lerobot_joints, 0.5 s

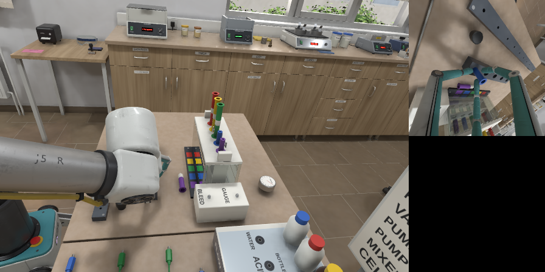R joints 57 72 -91 86 -62 43 94, 494 -310 58, 17 49 -86, 15 85 51, 26, tips 0 -18 199, 17 10 199, -18 10 199. Torso joints 470. Base. Camera 409 -776 526, 37 75 -55, 92 -38 10
{"j1.pos": 56.6, "j2.pos": 71.9, "j3.pos": -90.9, "j4.pos": 85.9, "j5.pos": -62.2, "j6.pos": 43.4, "j7.pos": 93.9, "grip.pos": 15, "thumb_x.pos": 0.0, "thumb_y.pos": -18.2, "thumb_z.pos": 198.8, "index_x.pos": 17.3, "index_y.pos": 9.8, "index_z.pos": 198.9, "middle_x.pos": -17.7, "middle_y.pos": 9.9, "middle_z.pos": 199.3, "t1.pos": 470.0, "forward.pos": 0.0, "left.pos": 0.0, "turn_left.pos": 0.0}

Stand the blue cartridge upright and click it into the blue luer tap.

{"j1.pos": 61.6, "j2.pos": 71.4, "j3.pos": -92.6, "j4.pos": 87.8, "j5.pos": -71.0, "j6.pos": 47.0, "j7.pos": 103.9, "grip.pos": 18, "thumb_x.pos": 0.0, "thumb_y.pos": -22.7, "thumb_z.pos": 199.8, "index_x.pos": 19.5, "index_y.pos": 11.1, "index_z.pos": 198.8, "middle_x.pos": -19.5, "middle_y.pos": 11.2, "middle_z.pos": 199.2, "t1.pos": 470.0, "forward.pos": 0.1, "left.pos": -0.1, "turn_left.pos": 0.0}
